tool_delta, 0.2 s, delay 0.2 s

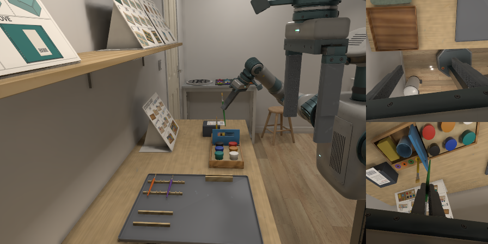R 207 370 1428, -52 83 22, -56 -13 -81, 8. L 206 150 463, 0 100 0, 2 0 100, 128. Base. Camera 627, -1 30 95, 100 4 0

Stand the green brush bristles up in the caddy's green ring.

R471435576502480479492 L500500500500500500500 B500500500
